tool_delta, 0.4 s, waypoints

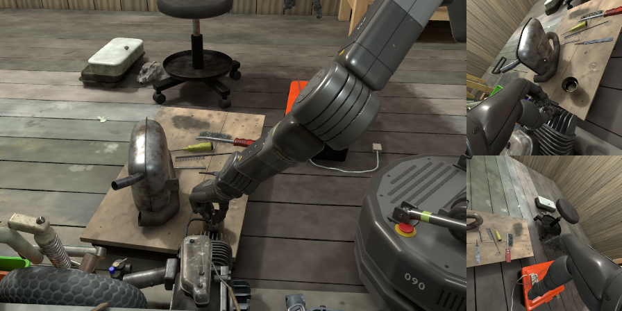R 198 363 1231, 0 100 0, -65 0 76, 96, tips 15 -12 123, 21 106 124, 4 106 125, -13 107 122, -28 104 102. L -46 720 764, 1 100 0, 73 0 -68, 13, tips 16 -33 124, 24 -59 125, 6 -62 126, -10 -41 58, -22 -41 52. Camera 965, 0 58 82, 100 0 0

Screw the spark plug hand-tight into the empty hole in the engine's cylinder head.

R500500500 L498499499501499394499t500499500i500500500m500500499r500500503l501502503
